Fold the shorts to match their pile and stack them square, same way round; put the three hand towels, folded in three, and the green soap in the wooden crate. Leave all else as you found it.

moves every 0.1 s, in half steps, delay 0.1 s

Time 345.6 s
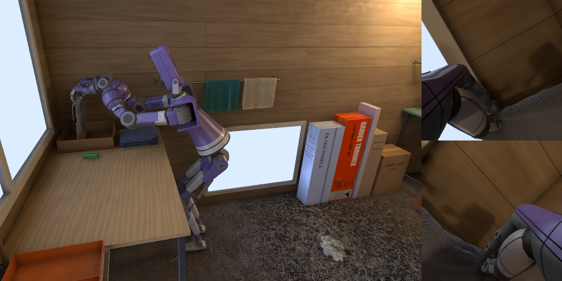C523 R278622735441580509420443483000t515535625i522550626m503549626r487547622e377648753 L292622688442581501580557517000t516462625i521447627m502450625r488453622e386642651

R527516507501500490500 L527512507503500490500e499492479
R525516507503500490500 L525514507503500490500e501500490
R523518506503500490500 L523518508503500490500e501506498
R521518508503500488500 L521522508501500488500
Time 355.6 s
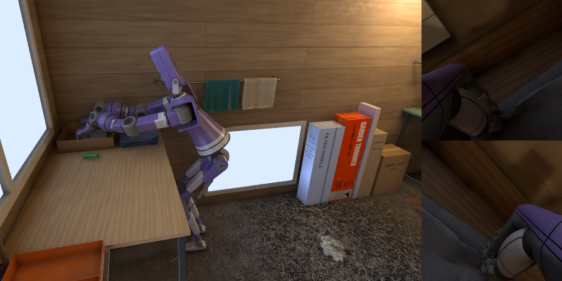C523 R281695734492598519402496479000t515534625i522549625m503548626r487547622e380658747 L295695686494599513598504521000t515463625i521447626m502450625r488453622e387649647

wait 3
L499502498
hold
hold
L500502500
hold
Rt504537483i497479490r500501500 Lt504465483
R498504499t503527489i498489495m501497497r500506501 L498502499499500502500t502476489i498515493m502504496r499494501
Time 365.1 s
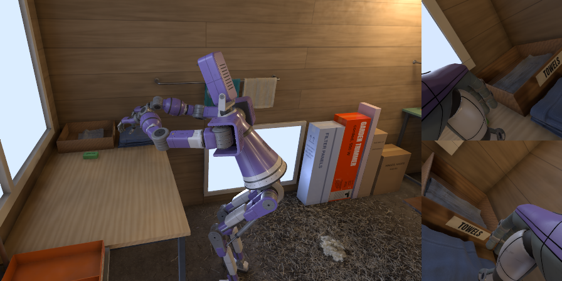C523 R379665716471592526408466517032t515524624i521570625m504570625r488571621e488645712 L374665667469593520593534484031t514476624i521430625m504430625r487429621e444642586

R512486495486504507500 L501488480513498499500m500494500
R511484497483504508500e516498517 L503486480515496500500t500504500
R511484497483504508500 L504484478515496498500
R514482495481504509500 L503484474517496498500
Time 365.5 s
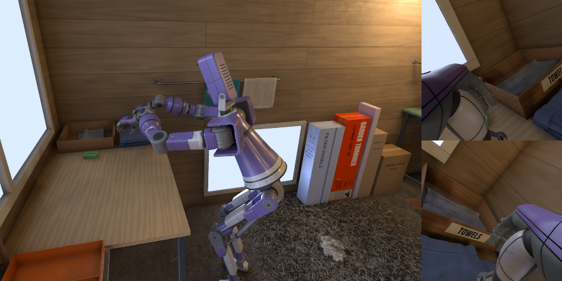C523 R381662715466593517410463523043t515518624i521576625m504576625r488576621e490646715 L374662663469591528593535490043t515482624i521424625m504424626r487424622e443644580

R515482491479506509500 L503484472519494499500
R514482493479506509500 L505482472519494499500
R514480493477506510500 L506480470519496497500
R516478494476506512500 L504480468521496497500
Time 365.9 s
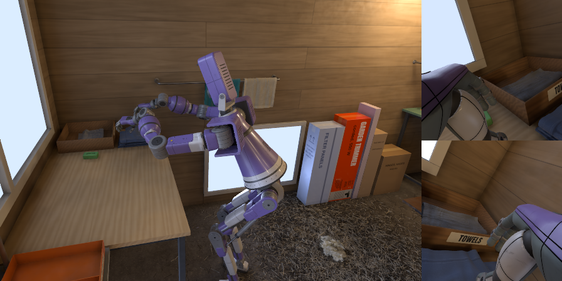C523 R384658713460592504414461533043t515518624i521576625m504576625r488576621e494647718 L375658658468586540594535499044t515483624i521424625m504424626r487424622e443646572

R517478492476506512500 L504480468523494498500
R517478490474506512500 L504478468523494498500e504508460
R519478493472506513500 L505478466523494498500
R519476493474506514500 L505476464523494498500
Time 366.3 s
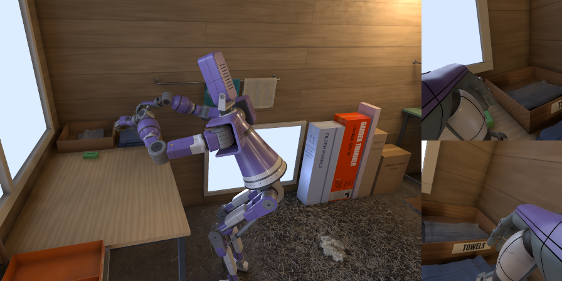C523 R387652711451587488420461545043t515518624i521576625m504576625r488576621e498650720 L376652651468579553594533509044t515483624i521424625m504424626r487424622e444649563

R519478491474508514500 L505478464523494498500
R519478491472508513500 L505478464525492498500
R519476491470506513500 L506478462526492496500
R519476491470506513500 L506476462526494496500
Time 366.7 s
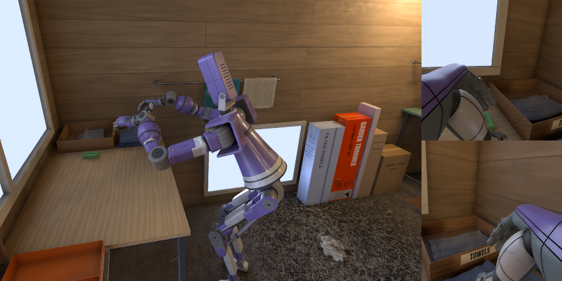C523 R391647708442577474427464557043t515518624i521576625m504576625r488576621e502654722 L378647643466568565594529520044t515483624i521424625m504424626r487424622e446653555

R519478491471508515500 L506476462527494499500
R519478491471508515500 L505478464525494498500
R520476489472508513500e517516505 L506476462525494498500e513510466
R520476489472508513500 L507476465526494496500e515510467
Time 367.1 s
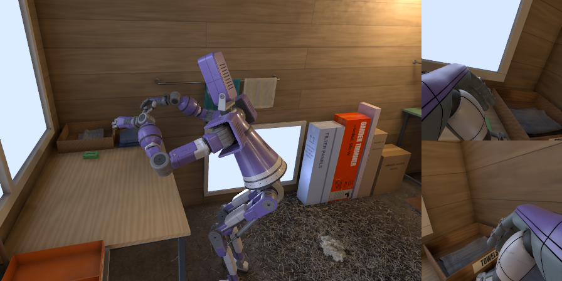C523 R395641705432562461434471569043t515518624i521576625m504576625r488576621e506658723 L379641635463554576593522529044t515483624i521424625m504424626r487424622e449657547

R517478490472506513500 L507478465526492496500e515512473
R517480490472506513500 L505478466525492498500
R518480488474506514500 L504480468523494498500
R516480488476506512500 L504480468521494497500
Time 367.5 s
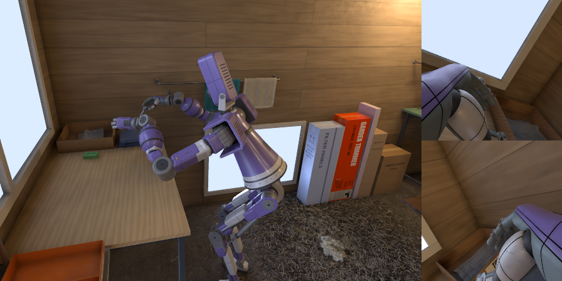C523 R399635703424546454440480578043t515518624i521576625m504576625r488576621e509662723 L380636628460540583592514538044t515483624i521424625m504424626r487424622e453659541

R515480490474506512500 L506480469523494500500
R515482491476506512500 L506482470521494499500
R515484491478506511500 L503484472519496497500
R515484490478506511500 L505482474519496499500
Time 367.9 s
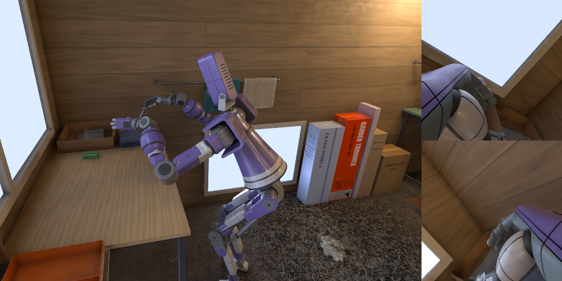C523 R403630700418528450446491584043t515518624i521576625m504576625r488576621e511669719 L381630620456524587590505544044t515483624i521424625m504424626r487424622e457663536

R513484489479506509500 L504482476519494499500
R511486490481504509500 L504486478517494498500
R510488492483504508500 L504488478517496498500
R510488494483504508500 L503488480515496500500e509504488
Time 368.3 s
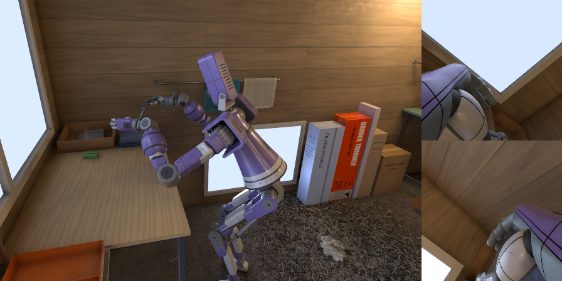C523 R405627698415516450449499586043t515518624i521576625m504576625r488576621e510672717 L382627616454514587588499547044t515483624i521424625m504424626r487424622e459664535

R508488494483504508500 L503488482513496499500
R508490494488504507500 L504490486511498499500
R505494495 L502494492
R502498499498500501500 L501498496502500501500
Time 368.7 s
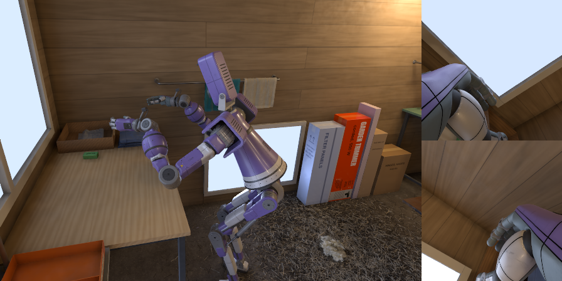C523 R407624697413506451452506587043t515518624i521576625m504576625r488576621e509676713 L383624612452507587587494549044t515483624i521424625m504424626r487424622e460665533

L500500500
hold
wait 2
B500499498
B499498491
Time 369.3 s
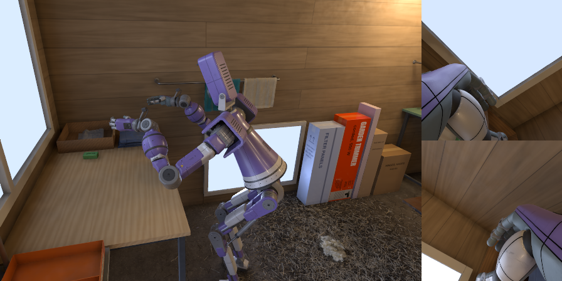C523 R407624697413506451451506587043t515518624i521576625m504576625r488576621e510676713 L383624612452506587587494549044t515483624i521424625m504424626r487424622e461666533

R499500502 B497497481
Re502494507 B494496471
B492495463
B491494455
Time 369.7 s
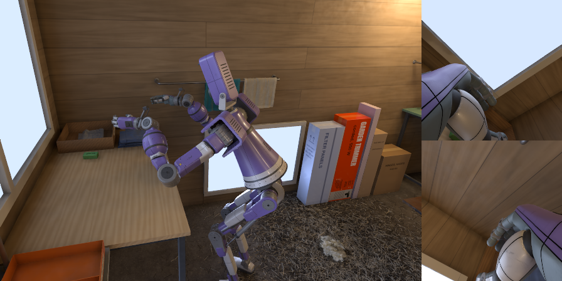C523 R413624706410506456456506590043t515518624i521576625m504576625r488576621e517676716 L385624622457507590590494544044t515483624i521424625m504424626r487424622e458666538

B490492446
B488491438
B487491434
B486491429
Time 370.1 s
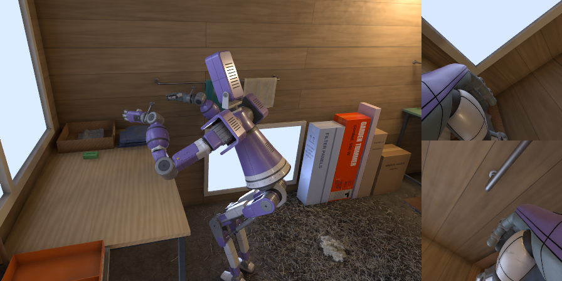C523 R436624728405506471471506596043t515518624i521576625m504576625r488576621e540675722 L394624650472507596596494529044t515483624i521424625m504424626r487424622e453666556

B485490424
B485489422
B485489422
B485489421
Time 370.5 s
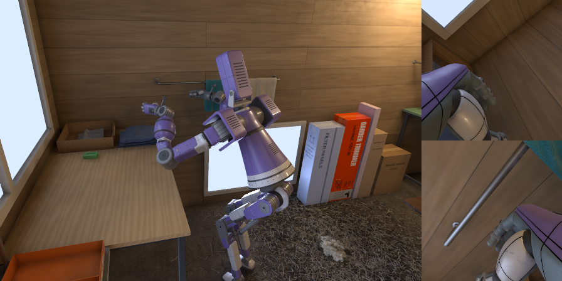C523 R473624753400506493494506600043t515518624i521576625m504576625r488576621e573675724 L415624687494507600600494506044t515483624i521424625m504424626r487424622e451666582

B485489421
B485490425
B486491429
B487491433
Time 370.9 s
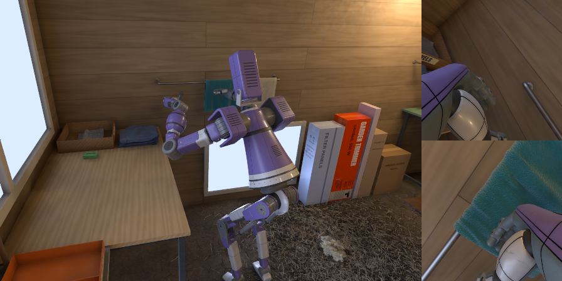C523 R518624770402506517518506598043t515518624i521576625m504576625r488576621e608675718 L445624720518507598598494482044t515483624i521424625m504424626r487424622e455666609

B488491439
B490492446
B491493452
B493495461
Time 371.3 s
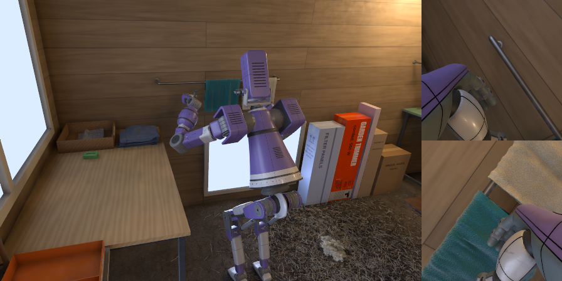C523 R555624776407506536536506593043t515518624i521576625m504576625r488576621e634675707 L474624740536507593593494464044t515483624i521424625m504424626r487424622e463666630

B494496471
B496497480
B498498490
hold
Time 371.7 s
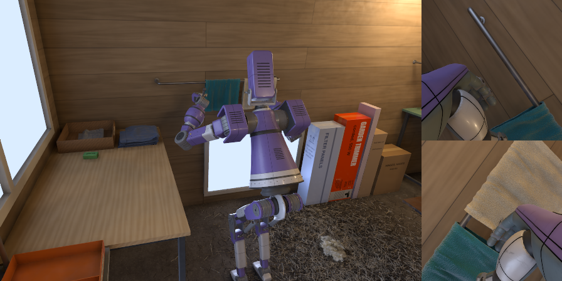C523 R574624775411506545545506589043t515518624i521576625m504576625r488576621e646675700 L490624748545506589589494455044t515483624i521424625m504424626r487424622e468666639

hold
hold
hold
hold
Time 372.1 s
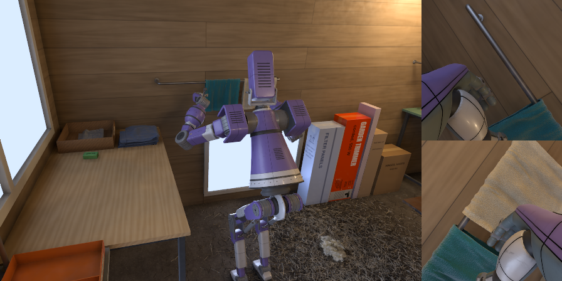C523 R575624776411506545545506589043t515518624i521576625m504576625r488576621e646675699 L491624748546506589589494455044t515483624i521424625m504424626r487424622e468666639

R494498509 L503498513
R487498519502500501500 L507498527502500501500
R485498527504502501500 L509498537504502501500
R482498530504502501500 L511496544504502501500
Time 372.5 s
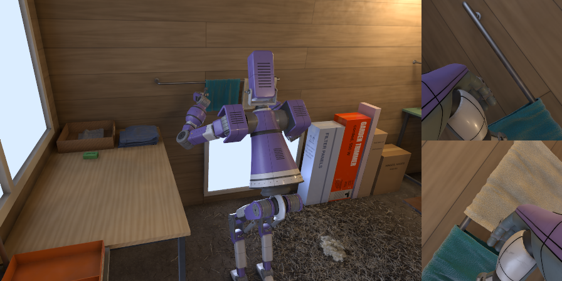C523 R573623778411505545545505589043t515518624i521576625m504576625r488576621e644675700 L492624752546506589589495454044t515483624i521424625m504424626r487424622e470666642

R479496534504502501500 L511494551504502501500
R478494538504502501500 L512494555506502502500
R475496539504502501500 L512496555e524492542
R476496537504502501500 L513496553504500501500e523490539
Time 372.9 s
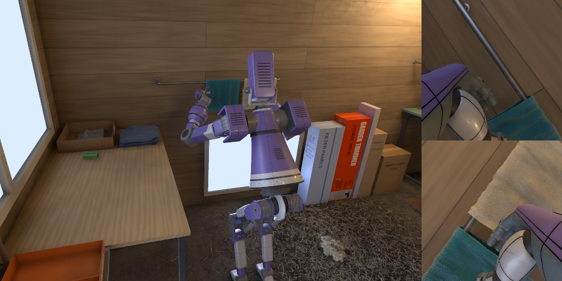C523 R568622786412503547547503588043t515518624i521576625m504576625r488576621e638674703 L495622763548503588588497452044t515483624i521424625m504424626r487424622e475666651

R479494534506502502500 L513494551506500502500
R482496530504502501500 L511496544504502501500
R485496527502502501500 L509496537504502501500
R486498521502502501500e486490507 L506496531
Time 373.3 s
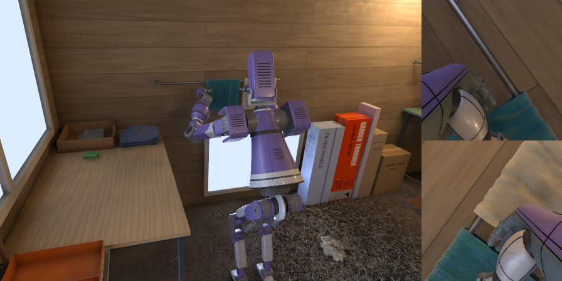C523 R564621794412501548548501588043t515518624i521576625m504576625r488576621e632671706 L497621774549501587587500451044t515483624i521424625m504424626r487424622e480664659

R493498513e493494504 L504500518
Re498500499 L503500505
hold
hold
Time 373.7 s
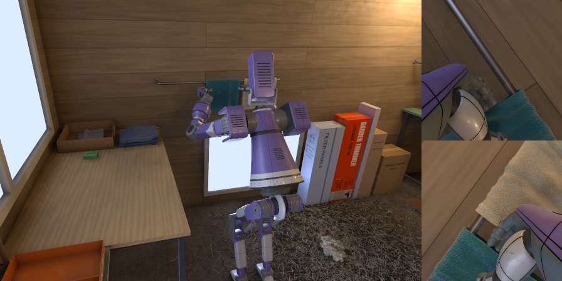C523 R562621796412501548548500588043t515518624i521576625m504576625r488576621e629670707 L498621777549500587587500451044t515483624i521424625m504424626r487424622e483663662

hold
hold
L498498499
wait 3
R498500508 L498500508
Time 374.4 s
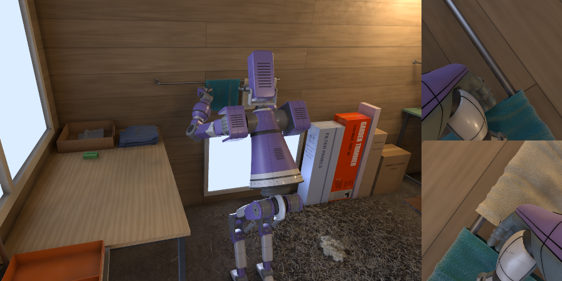C523 R562621796412501548548500588043t515518624i521576625m504576625r488576621e629670707 L498621777549500587587500451044t515483624i521424625m504424626r487424622e483662662

R495500517 L493500517
R494500523 L494500521
R494500523 L494500523
R496502524 L494498523
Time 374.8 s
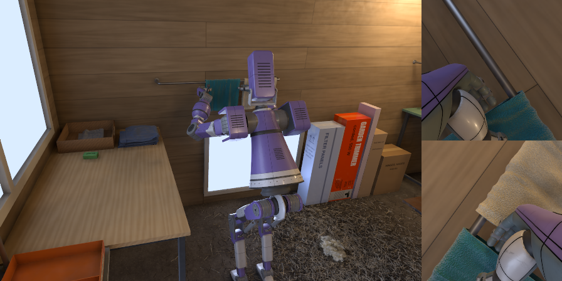C523 R561621799412501548548500588043t515518624i521576625m504576625r488576621e628668708 L497621780549500587587500451044t515483624i521424625m504424626r487424622e484661664

R494500523 L494500523
R489500520 L502500523
R482500512 L511500520
R479500503 L517500513
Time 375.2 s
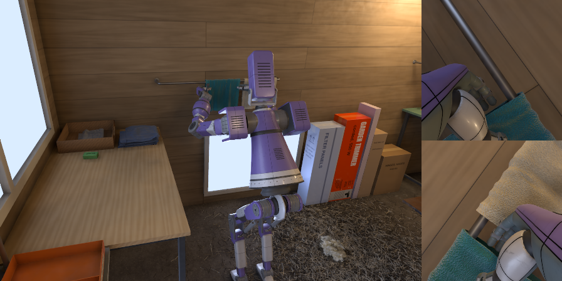C523 R560621804412501548548500588043t515518624i521576625m504576625r488576621e625666710 L496621786549500587587500451044t515483624i521424625m504424626r487424622e486659667

R476500496e484498500 L522500510e512498509
R475500493e484500500 L523500508e512500509
R477500494e484502500 L523500506e514502510
R481502495e486502498 L521500506e513502507
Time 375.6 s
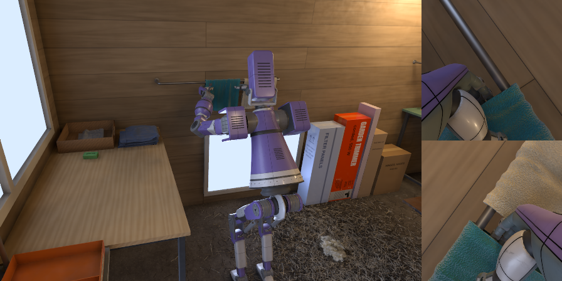C523 R555621803412501548548500588043t515518624i521576625m504576625r488576621e621665710 L501621788549500587587500451044t515483624i521424625m504424626r487424622e489658670

R485500496e488500499 L515498504e509500505
R490500497e494500498 L510500503e505500503
Re498500499
hold
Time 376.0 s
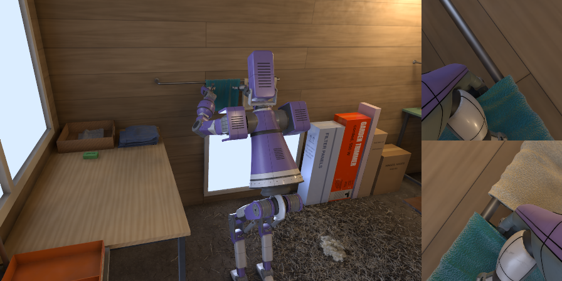C523 R551621802412501548548500588043t515518624i521576625m504576625r488576621e619665710 L504621789549500587587500451044t515483624i521424625m504424626r487424622e491659671

hold
hold
hold
hold
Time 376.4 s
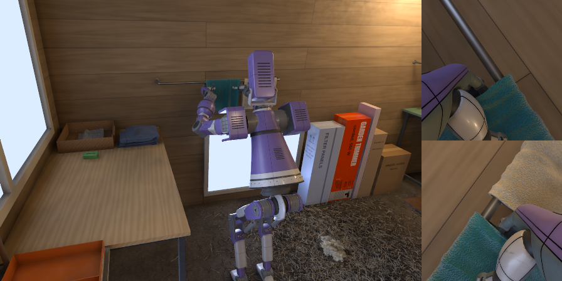C523 R551621802412501548548500588043t515518624i521576625m504576625r488576621e619665710 L504621789549500587587500451044t515483624i521424625m504424626r487424622e491658671

hold
hold
hold
hold
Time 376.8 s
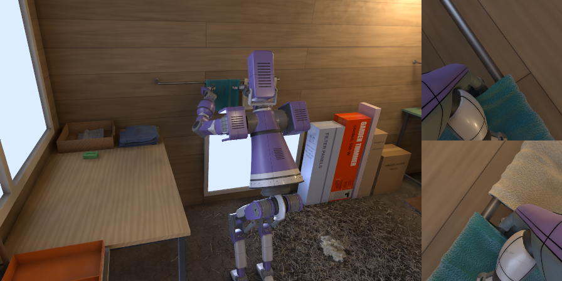C523 R551621802412501548548500588043t515518624i521576625m504576625r488576621e619665710 L504621789549500587587500451044t515483624i521424625m504424626r487424622e491658671

hold
hold
hold
hold
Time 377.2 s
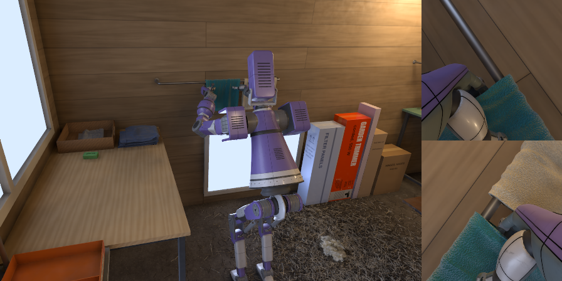C523 R551621802412501548548500588043t515518624i521576625m504576625r488576621e619665710 L504621789549500587587500451044t515483624i521424625m504424626r487424622e491658671

Rt500501500i500499500m500499500r500499500 Lt500498500i500501500m500502500r500501500
Rt500505500i500495500m500495500r500495500 Lt500494500i500505500m500505500r500505500
Lm500505500
Rt500504500i500496500m500495500r500495500 Li500504500m500505500r500505500
Rt500504500i500496500m500495500r500495500 Lt500496500i500504500m500506500r500505500
Ri500496500r500495500 Li500504500m500505500r500505500
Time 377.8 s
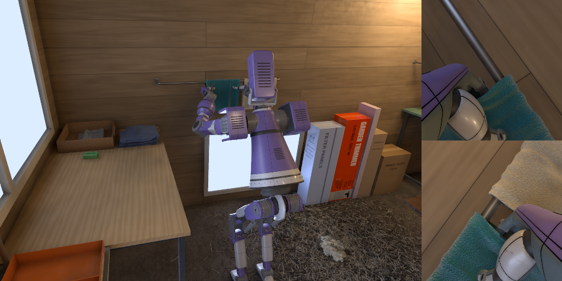C523 R551621802412501548548500588033t515523624i521571625m504571625r488571621e619665710 L504621789549500587587500451033t515477624i521429625m504430626r487429622e491658671

Rt500503500i500496500m500495500r500495500 Lt500496500i500504500m500506500r500505500
Rt500503500i500496500m500495500r500495500 Lt500496500i500504500m500506500r500505500
Rt500504500i500496500m500495500r500495500 Lt500496500i500504500m500506500r500505500
Rt500504500i500496500m500495500r500495500 Lt500496500i500504500m500506500r500505500
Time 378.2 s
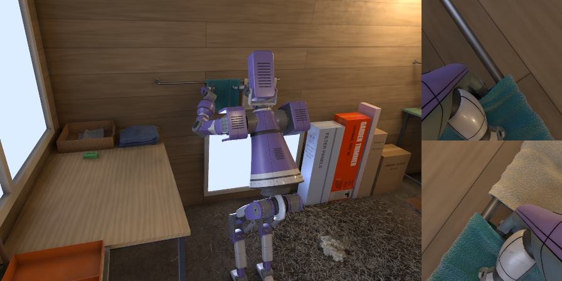C523 R551621802412501548548500588025t515526624i521567625m504565625r488565621e619665710 L504621789549500587587500451023t515473624i521433625m504436626r487435622e491658671

Rt500504500i500495500m500495500r500495500 Lt500496500i500504500m500506500r500505500
Rt500504500i500495500m500495500r500495500 Lt500496500i500504500m500506500r500505500
Rt500504500i500495500m500495500r500495500 Lt500496500i500504500m500506499r500505500
Rt500504500i500495500m500495500r500495500 Lt499496500i500505500m500506499r500505500
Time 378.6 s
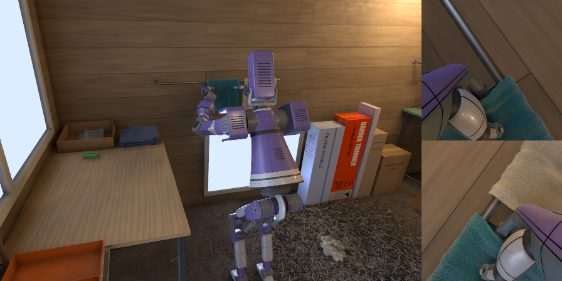C523 R551621802412501548548500588014t515531624i521561625m504559625r488559622e619665710 L504621789549500587587500451012t516468624i521438625m504444626r487441622e491658671

Rt499504500i500495500m500495500r500495500 Lt499496500i500505500m500505500r500505500
Rt499504500i500495500m500495500r500495500 Lt500495500i500505500m500505500r500505500
Rt500504500i500495500m500495500r500495500 Lt500495500i500505500m500505500r500505500
Rt500505500i500494500m500495500r500495500 Lt500494500i500505500r500506500
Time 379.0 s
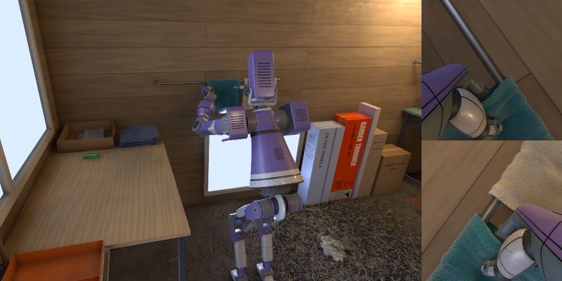C523 R551621802412501548548500588004t515535624i521555626m504553625r488553622e619665710 L504621789549500587587500451003t515465625i521444626m504450626r487447622e491658671

Rt500505500i500494499m500495500r500496500 Li500506499
Rt500507500i500494499 Lt500496499i500507499
Rt500506499i500496499m500498499 Li500507498
Rt502520493i499488495m501493496 Lt502483495i499507497m501506497
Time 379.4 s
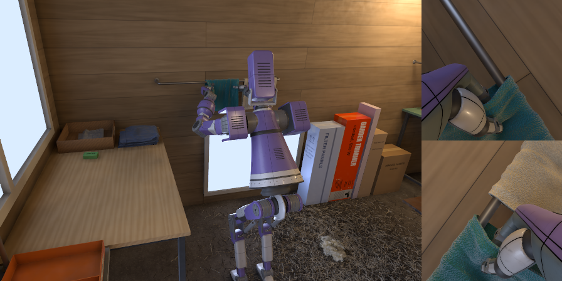C523 R551621802412501548548500588000t515536626i521552626m504550627r487548622e619665710 L504621789549500587587500451002t514465626i521447626m504450627r487453622e491658671

Rt504532486i498481492m501489494 Lt503470489i498513494m501510495
Rt505538481i497477489m502487493 Lt505460481i498519490m501513492
Lt505461481m501514492
Rm503489494
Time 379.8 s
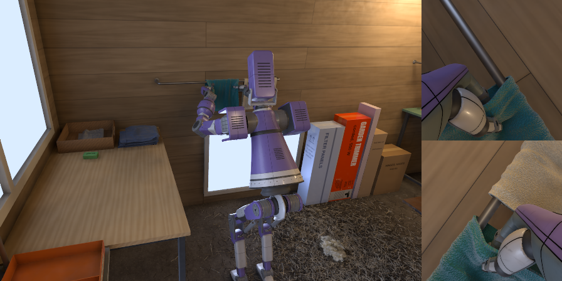C523 R551621802412501548548500588000t514538625i521550626m502548626r487547622e619665710 L504621789549500587587500451000t514463626i520448625m504449627r487453622e491658671

hold
hold
hold
hold
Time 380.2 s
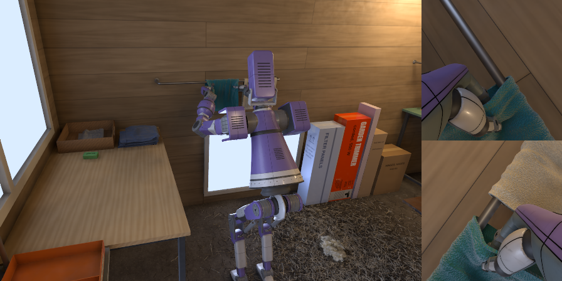C523 R551621802412501548548500588000t515538625i521550626m505548626r487547622e619665710 L504621789549500587587500451000t514463625i520448625m503449627r487453622e491658671

hold
hold
hold
hold
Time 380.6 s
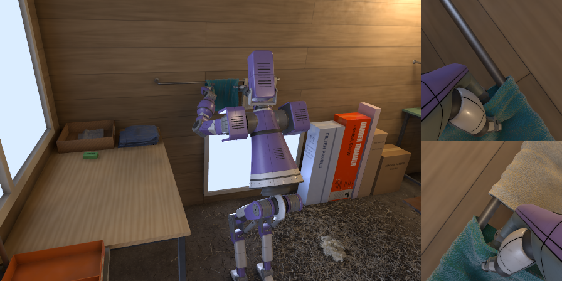C523 R551621802412501548548500588000t515538625i521550626m505548626r487547622e619665710 L504621789549500587587500451000t514463625i520448625m503449627r487453622e491658671

hold
hold
hold
hold
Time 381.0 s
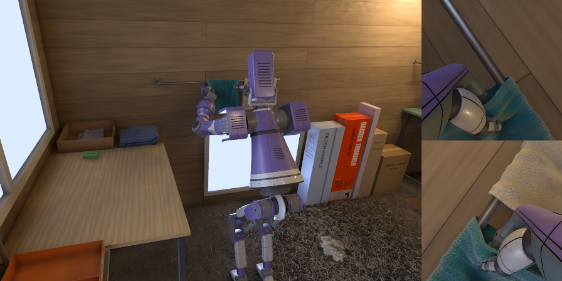C523 R551621802412501548548500588000t515538625i521550626m505548626r487547622e619665710 L504621789549500587587500451000t514463625i520448625m503449627r487453622e491658671

hold
hold
hold
hold
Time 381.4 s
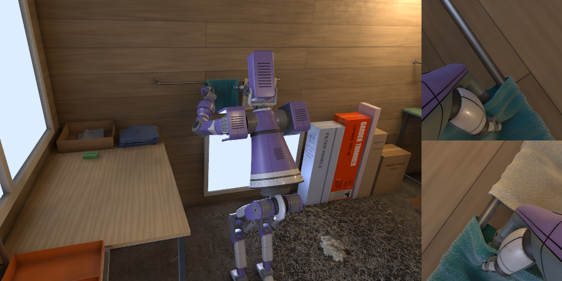C523 R551621802412501548548500588000t515538625i521550626m505548626r487547622e619665710 L504621789549500587587500451000t514463625i520448625m503449627r487453622e491658671

hold
hold
R503498490 L503500490
R507498481 L505498481498500499500
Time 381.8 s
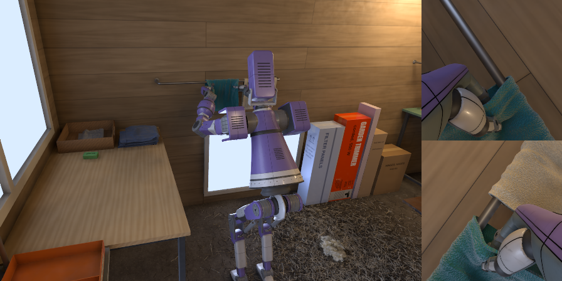C523 R551621802412501548548500588000t515538625i521550626m505548626r487547622e619665710 L504621789549500587587500451000t514463625i520448625m503449627r487453622e491658671

R509496475498500501500 L505496474
R509496475496500499500 L507496473498500499500
R507494473496500499500 L508494471496500499500
R508492469496500499500 L508492471496500499500
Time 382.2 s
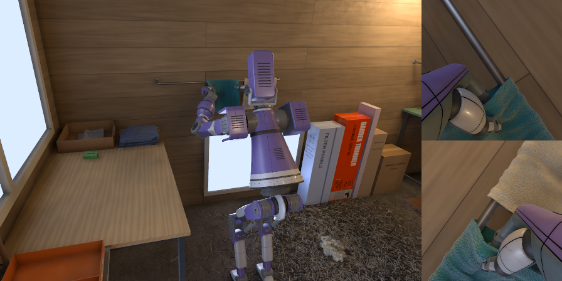C523 R553620798412501548548501588000t515538625i521550626m505548626r487547622e621668709 L505620784548501587587499452000t514463625i520448625m503449627r487453622e489661669

R511490466e517504498 L509490467496500499500
R511486466498500499500 L509488465496500499500
R511482468496500499500 L509482465496500499500e482494489
R509478465496500499500 L509478465496500499500
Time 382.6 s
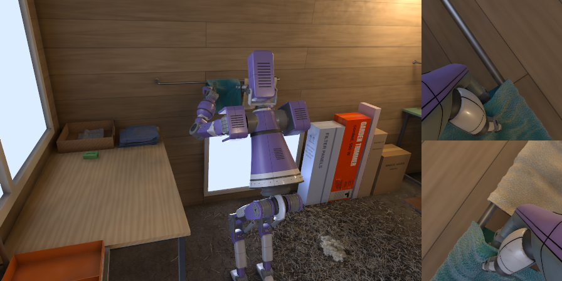C523 R555618790413503548549503587000t515538625i521550626m505548626r487547622e623669708 L507618777548504588588497452000t514463625i520448625m503449627r487453622e487662666

R510474463496500499500 L510474463496502499500
R512474464496500499500 L510472463496502499500
R512472464496500499500 L510472463496500499500
R510472461496500499500 L510472463496500499500
